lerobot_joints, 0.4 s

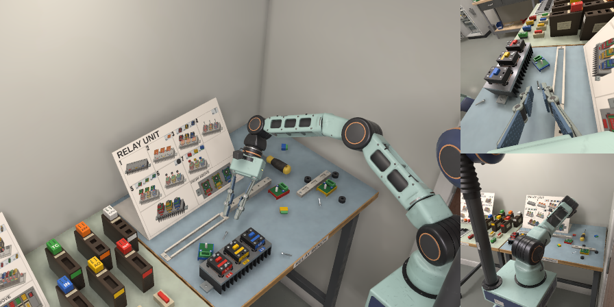R joints 12 72 37 54 11 79 -115, 588 228 63, -37 67 -65, 88 48 0, 22. Torso joints 366. Base. Camera -357 1046 1382, 58 -49 -65, -62 -78 4
{"j1.pos": 12.2, "j2.pos": 72.3, "j3.pos": 37.0, "j4.pos": 54.2, "j5.pos": 10.7, "j6.pos": 79.2, "j7.pos": -115.0, "grip.pos": 16, "t1.pos": 365.5, "forward.pos": 0.0, "left.pos": 0.0, "turn_left.pos": 0.0}

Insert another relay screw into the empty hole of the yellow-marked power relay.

{"j1.pos": 11.8, "j2.pos": 72.9, "j3.pos": 37.0, "j4.pos": 53.8, "j5.pos": 10.6, "j6.pos": 79.3, "j7.pos": -115.4, "grip.pos": 16, "t1.pos": 365.5, "forward.pos": 0.0, "left.pos": 0.0, "turn_left.pos": 0.0}
